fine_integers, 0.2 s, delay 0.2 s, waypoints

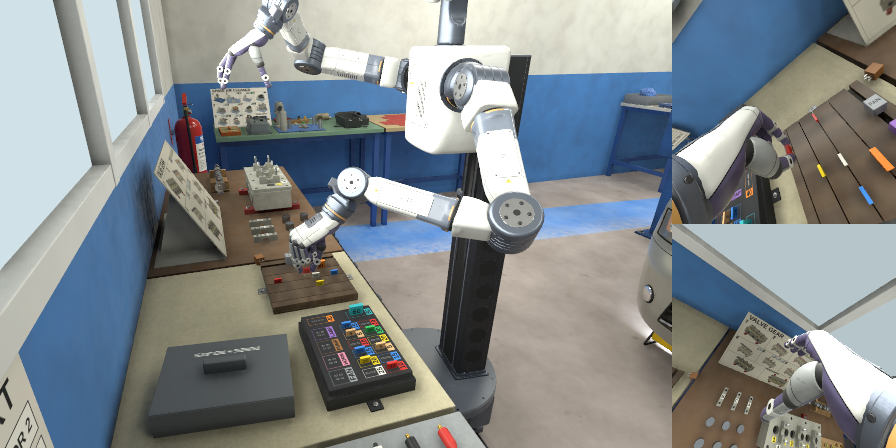R 596 -64 1261, 0 0 -100, 100 0 0, 96, tips 15 -12 123, 21 106 124, 4 106 125, -13 107 122, -28 104 102. L 490 296 888, 5 1 -100, -99 -11 -5, 6, tips 15 -31 124, 16 -60 126, 7 -45 63, -10 -42 56, -22 -42 51. Base. Camera 579 1133 1352, -17 -90 -39, -98 19 0
59610,-6387,126068,-22198,-22212,-9,9600,1497,-1202,12307,2110,10563,12425,396,10632,12533,-1253,10667,12163,-2812,10436,10223,49029,29648,88757,-23093,20774,-470,593,1477,-3124,12385,1636,-5964,12552,674,-4471,6323,-1027,-4199,5594,-2201,-4153,5091,0,0,0

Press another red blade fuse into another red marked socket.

59538,-6304,126110,-22207,-22220,-12,9600,1492,-1200,12307,2112,10562,12425,393,10631,12533,-1256,10666,12164,-2813,10435,10224,46135,34676,89457,-23098,20803,-473,0,1694,-4725,11918,1863,-4434,12028,673,-4492,6309,-971,-4155,5636,-2136,-4075,5130,-4,92,7
